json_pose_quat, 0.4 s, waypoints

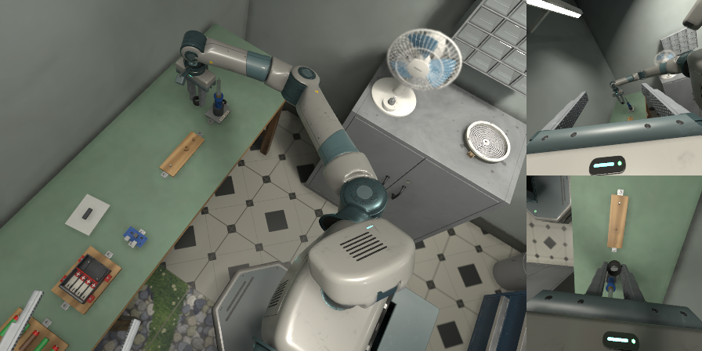R 703 -406 1045, 0 0 -100, 100 -5 0, 31. L 383 260 1531, 30 -95 -7, -91 -26 -32, 128. Base. Camera 218 177 2094, 11 -40 -91, -84 -53 13
{"right": {"position": [0.703, -0.406, 1.045], "rotation": [0.002, -0.724, -0.690, -0.001], "gripper": 0.031}, "left": {"position": [0.383, 0.260, 1.531], "rotation": [0.309, 0.512, -0.522, 0.608], "gripper": 0.128}, "base": [0.000, 0.000, 0.000]}

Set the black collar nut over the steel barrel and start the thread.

{"right": {"position": [0.701, -0.521, 1.091], "rotation": [-0.003, -0.650, -0.760, 0.000], "gripper": 0.021}}
